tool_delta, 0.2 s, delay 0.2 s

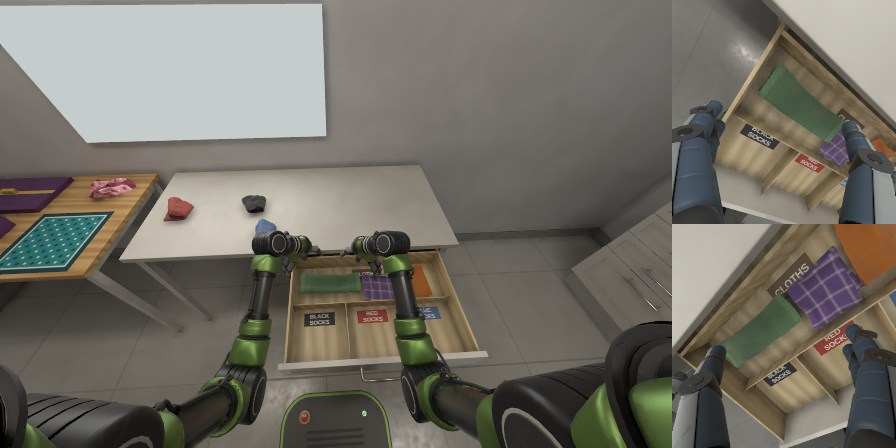R 87 737 450, -5 99 12, 84 11 -53, 126, tips 0 -75 146, 12 74 147, -12 74 146. L -116 737 452, 5 99 13, 82 -11 56, 126, tips 0 75 145, 12 -74 146, -12 -74 146. Base. Head -3 49. Camera 1606, 0 75 66, 100 0 0

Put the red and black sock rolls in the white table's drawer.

R552500462497504473500t500501500i500500501m500500501 L541507462503503529500t500500500i500500500m500500500 B500500500 E499501
